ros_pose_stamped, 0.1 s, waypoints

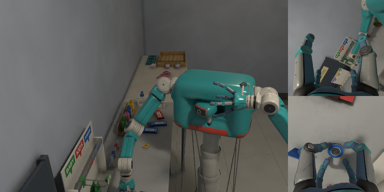R 490 -328 843, 1 0 -100, -15 -99 0, 54, tips 0 -33 123, 34 0 123, 0 34 123, -34 0 123. L 347 71 1419, 3 -100 -7, -97 -1 -22, 126, tips 0 73 123, 73 0 123, 0 -73 123, -73 0 123. Base. Camera 1424 260 1956, -81 -40 -43, -42 91 -5
right_pose: {position: {x: 0.4899, y: -0.3280, z: 0.8434}, orientation: {x: -0.997, y: 0.076, z: -0.007, w: 0.002}}
right_gripper: {position: 0.0538}
right_thumb: {thumb_x: 0.0000, thumb_y: -0.0334, thumb_z: 0.1225}
right_index: {index_x: 0.0338, index_y: 0.0000, index_z: 0.1227}
right_middle: {middle_x: 0.0000, middle_y: 0.0338, middle_z: 0.1229}
right_ring: {ring_x: -0.0338, ring_y: 0.0000, ring_z: 0.1229}
left_pose: {position: {x: 0.3474, y: 0.0710, z: 1.4194}, orientation: {x: 0.463, y: -0.566, z: 0.539, w: 0.418}}
left_gripper: {position: 0.1261}
left_thumb: {thumb_x: 0.0000, thumb_y: 0.0727, thumb_z: 0.1231}
left_index: {index_x: 0.0728, index_y: 0.0000, index_z: 0.1231}
left_middle: {middle_x: 0.0000, middle_y: -0.0728, middle_z: 0.1231}
left_ring: {ring_x: -0.0728, ring_y: 0.0000, ring_z: 0.1231}
base: {forward: 0.0000, left: 0.0000, turn_left: 0.000}

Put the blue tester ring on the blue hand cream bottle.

right_pose: {position: {x: 0.4896, y: -0.3276, z: 0.8352}, orientation: {x: -0.997, y: 0.075, z: -0.007, w: 0.002}}
right_gripper: {position: 0.0535}
right_thumb: {thumb_x: 0.0000, thumb_y: -0.0325, thumb_z: 0.1225}
right_index: {index_x: 0.0336, index_y: 0.0000, index_z: 0.1226}
right_middle: {middle_x: 0.0000, middle_y: 0.0330, middle_z: 0.1229}
right_ring: {ring_x: -0.0337, ring_y: 0.0000, ring_z: 0.1228}
left_pose: {position: {x: 0.3476, y: 0.0714, z: 1.4196}, orientation: {x: 0.463, y: -0.566, z: 0.539, w: 0.417}}
base: {forward: 0.0004, left: 0.0001, turn_left: -0.001}
